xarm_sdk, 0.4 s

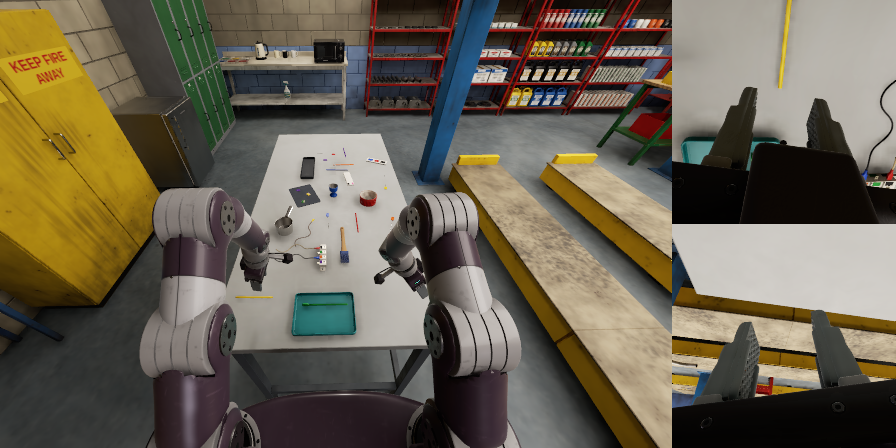R 451 -281 119, -1 -51 -86, 95 27 -17, 45. L 486 234 129, 11 17 -98, 99 -10 9, 45. Base. Camera 26 -2 807, 73 -2 -69, -3 -100 0
right.set_servo_cartesian([451.1, -281.4, 119.3, -168.8, 28.6, 111.4])
right.set_gripper_position(408)
left.set_servo_cartesian([486.3, 233.6, 129.3, 174.6, -10.1, 85.2])
left.set_gripper_position(405)
base.move(0.0, 0.0, 0.0)

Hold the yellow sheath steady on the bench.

right.set_servo_cartesian([464.9, -344.9, 148.0, -167.6, 40.1, 116.8])
left.set_servo_cartesian([489.2, 233.1, 80.9, 179.4, -15.0, 88.7])
base.move(0.0, -0.1, 0.0)
